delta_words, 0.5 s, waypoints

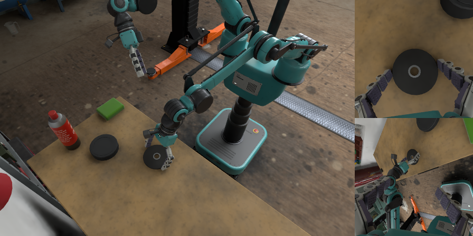R -127 568 659, 32 78 -55, -5 59 81, 116. L -83 824 440, -33 92 -23, -58 0 81, 116. Camera 829, 1 78 62, 100 -1 0

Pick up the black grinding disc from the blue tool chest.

R away 1 L left 1 near 1 tipaway 0 close 14
